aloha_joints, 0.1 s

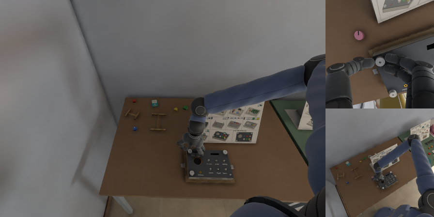R joints 78 51 -117 119 -61 -24 -78, 529 -280 59, 0 0 -100, -62 -79 0, 23, tips 0 -24 158, 15 22 160, -15 21 160. Torso joints 909. Base. Camera 134 -26 924, 66 -15 -74, -23 -97 0
[1.359, 0.884, -2.040, 2.078, -1.060, -0.420, -1.360, 0.15, 0.000, -0.024, 0.158, 0.015, 0.022, 0.160, -0.015, 0.021, 0.160, 0.909, 0.000, 0.000, 0.000]

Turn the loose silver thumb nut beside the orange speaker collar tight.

[1.385, 0.875, -2.075, 2.078, -1.038, -0.410, -1.783, 0.15, 0.000, -0.024, 0.158, 0.015, 0.022, 0.160, -0.015, 0.021, 0.160, 0.909, 0.000, 0.000, 0.000]
